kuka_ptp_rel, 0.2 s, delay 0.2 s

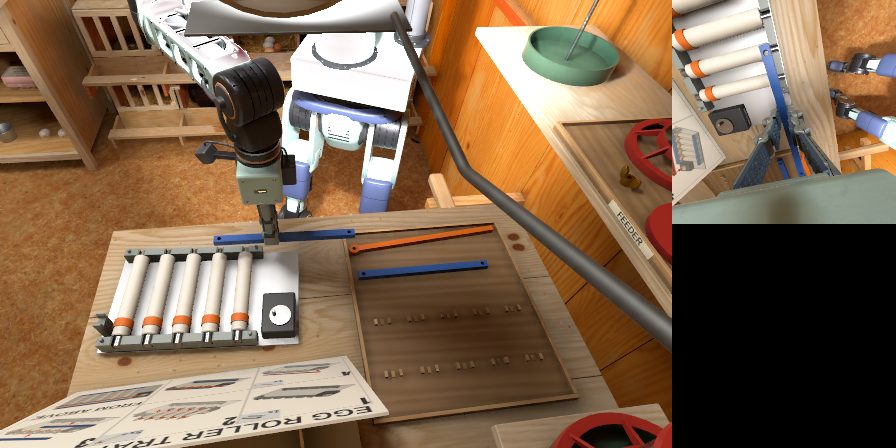R joints 55 87 92 112 -86 91 -55, 484 0 96, 0 1 -100, -93 -38 0, 13. Torso joints 432. Base. Camera 871 215 662, -60 -15 -78, -29 96 4

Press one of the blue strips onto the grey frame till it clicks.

PTP_REL {A1 2.77, A2 -0.77, A3 -0.12, A4 -5.39, A5 0.40, A6 -0.05, A7 -7.21}
GRIP(0.0)
SET_torso({t1 -5.4})
